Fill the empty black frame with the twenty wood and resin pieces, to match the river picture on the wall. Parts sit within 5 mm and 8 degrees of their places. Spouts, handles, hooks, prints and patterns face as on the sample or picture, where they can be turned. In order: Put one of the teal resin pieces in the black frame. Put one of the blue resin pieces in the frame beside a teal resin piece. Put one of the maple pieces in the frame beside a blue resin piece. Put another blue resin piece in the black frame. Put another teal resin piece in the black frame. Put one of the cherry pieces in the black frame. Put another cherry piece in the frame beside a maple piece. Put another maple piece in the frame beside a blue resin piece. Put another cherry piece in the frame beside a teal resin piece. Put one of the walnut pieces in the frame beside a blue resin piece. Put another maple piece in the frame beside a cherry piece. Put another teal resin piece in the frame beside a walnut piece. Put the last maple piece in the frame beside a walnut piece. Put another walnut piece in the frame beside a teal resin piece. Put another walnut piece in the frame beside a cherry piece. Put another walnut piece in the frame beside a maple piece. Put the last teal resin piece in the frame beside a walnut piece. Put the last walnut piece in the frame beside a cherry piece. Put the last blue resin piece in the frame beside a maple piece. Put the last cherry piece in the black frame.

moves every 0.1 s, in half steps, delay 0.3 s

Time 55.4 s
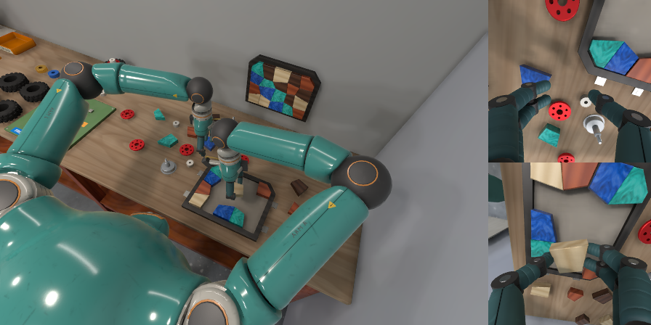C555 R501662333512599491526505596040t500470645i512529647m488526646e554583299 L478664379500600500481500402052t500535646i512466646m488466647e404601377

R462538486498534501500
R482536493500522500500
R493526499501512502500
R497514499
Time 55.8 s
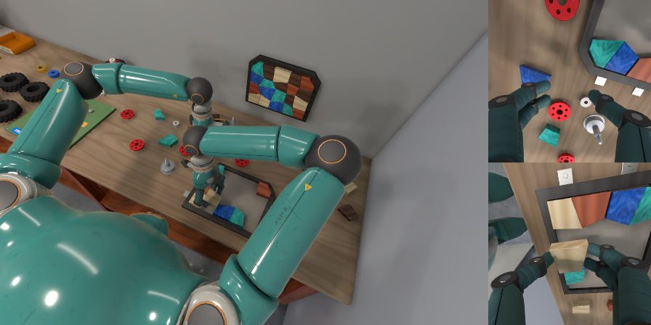C555 R487667328509599488555505584040t500470645i512529647m488526646e545583307 L478664379500600500481500402052t500535646i512466646m488466647e404601377

hold
hold
hold
hold
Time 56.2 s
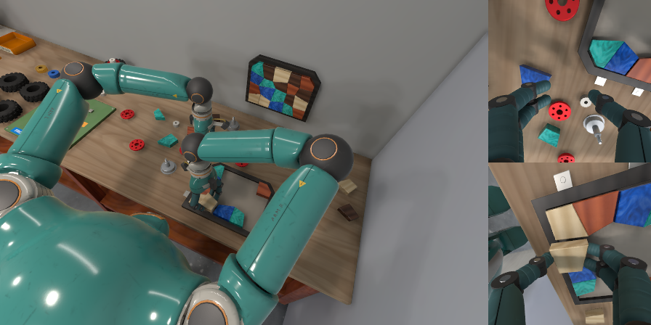C555 R486671327508599488559505581040t500470645i512529647m488526646e545584309 L478664379500600500481500402052t500535646i512466646m488466647e404601377

R503508503500500496500
R505516507500500494500
R504522505
R501522502499500498500
R500518500
R500514500
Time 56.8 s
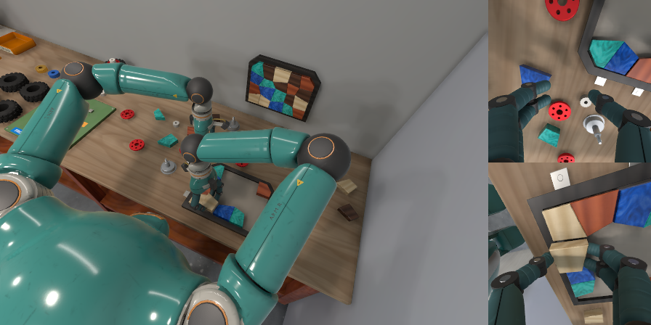C555 R486673328511599487559504581040t500470645i512529647m488526646e544586310 L478664379500600500481500402052t500535646i512466646m488466647e404601377

R500508500
hold
R500500500
hold
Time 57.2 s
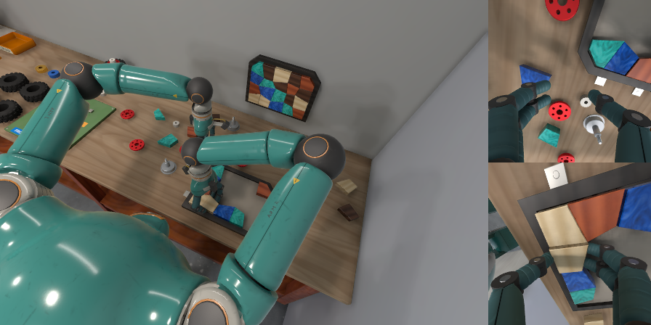C555 R487677328511599487559504581040t500470645i512529647m488526646e543588312 L478664379500600500481500402052t500535646i512466646m488466647e404601377

Rt500508499i500493499m500494499 L499500503
R500500500t500503500i500498500m500498500 L495500513
R500502500t500499500i500501500m500501500 L485500526
R500500500t500498500i500502500m500502500 L475500545
R500498500t500497500i500503500m500503500 L466500564
R500486500t500497500i500503500m500503500 L461500577
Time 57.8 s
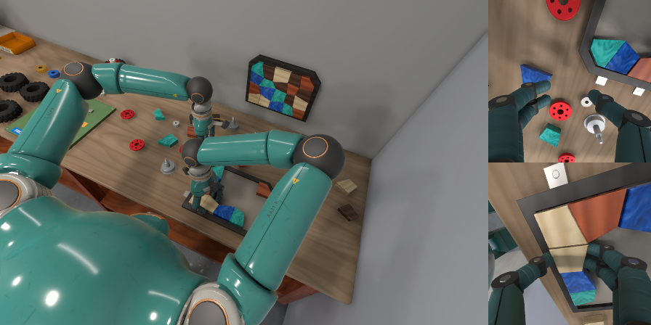C555 R487677328511599487559504581041t500470645i512530647m488526647e543588312 L477664381500600500481500402052t500535646i512466646m488466647e403601377

R501472502t500499500i500501500m500503500 L458500585
R510454504502504499500m500503500 L459502582
R525444513503508501500i500499500 L460506575
R552452530503510503500 L470514558
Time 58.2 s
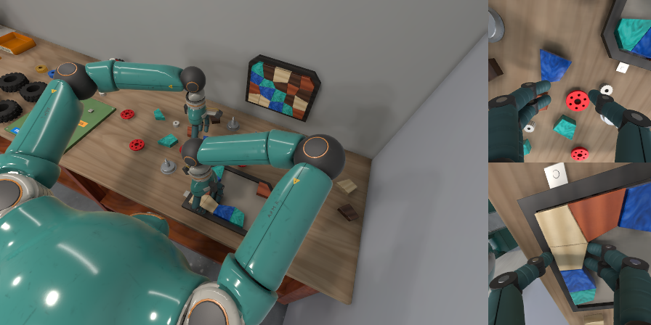C555 R487675328511599487559504581047t500467645i512533647m488529647e543586311 L470664395500600500481500402052t500535646i512466646m488466647e397603378

R577472544503510503500e547496456 L481526538
R591488551503512503500e548506458 L491530521502500499500
R594496554503512503500e543512463 L499522507
R593500552503512503500e537516469 L500512500
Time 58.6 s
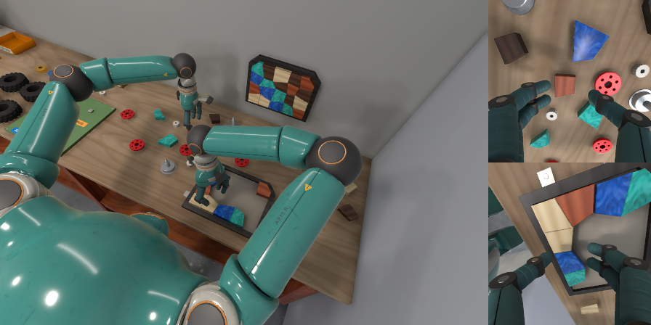C555 R495665333509599489564503577048t500467645i512532647m488531647e551583302 L462666410500600499481499402052t500535646i512466646m488466647e395606379

R593500552505512502500e530514474
R593500552504512500500
R592500553504512500500
R592500553505512502500
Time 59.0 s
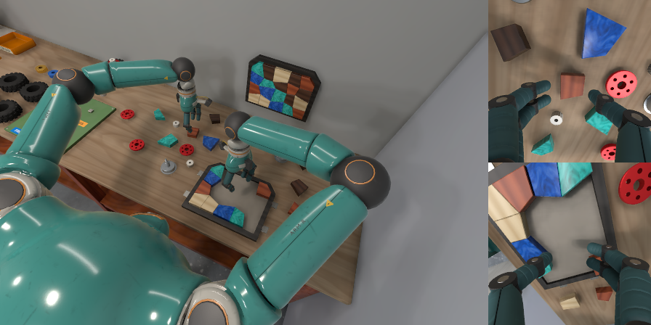C555 R515664344505599490570503571048t500467645i512532647m488532647e559586295 L461670411500600500481500402052t500535646i512466646m488466647e394607379

R592500555505512502500
R592500555505512502500
R592500553505512502500e499516509
R592500553504512500500e494516516
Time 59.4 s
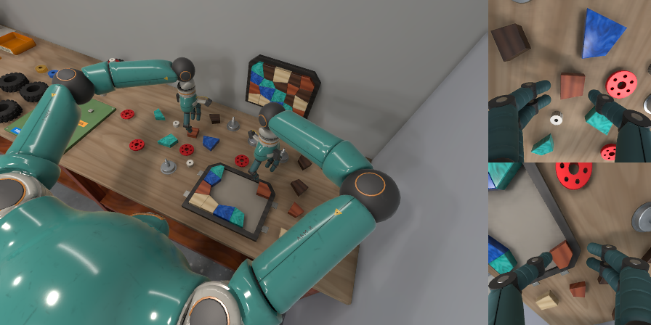C555 R535664355503600493577502564048t500467645i512532647m488532647e563590293 L461670411500600500481500402052t500535646i512466646m488466647e394607379

R592500553506512500500e490520524
R588506550505512502500e487530531
R583502548507510501500
R566516538504510500500
